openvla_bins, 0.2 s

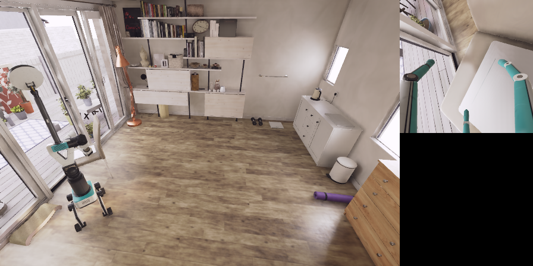R -1828 157 2700, -21 48 85, 43 83 -36, 175, tips 0 -96 200, 83 48 200, -83 48 200. Base. Camera 2214, 0 -84 -54

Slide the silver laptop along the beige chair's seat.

121 142 115 109 122 115 255 128 128 128 128 128 128 128 128 128 128 128 128
